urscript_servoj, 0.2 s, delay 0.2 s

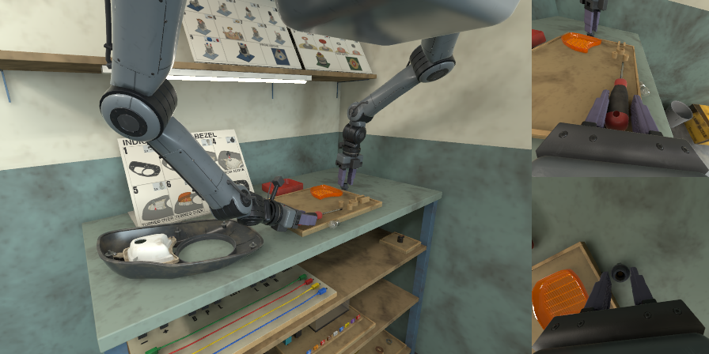R joints 45 58 -74 61 -49 -11 -79, 482 -532 890, 17 -4 -99, -26 -97 0, 35. L joints 47 7 -125 63 20 19 -124, 331 -169 880, -1 -93 -36, -100 1 1, 40. Torso joints 620. Base. Camera -224 364 1217, 79 -55 -26, -58 -82 -2
servoj([0.7806, 1.0042, -1.2834, 1.0659, -0.8526, -0.1844, -1.3795]) # right
rq_move(160) # right
servoj([0.8163, 0.1236, -2.1830, 1.0934, 0.3574, 0.3297, -2.1583]) # left
rq_move(147) # left
set_torso([0.620])
set_base([0.000, 0.000, 0.0000])

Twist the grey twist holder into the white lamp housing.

servoj([0.7767, 0.9903, -1.2870, 1.0426, -0.8418, -0.1776, -1.3900]) # right
rq_move(254) # right
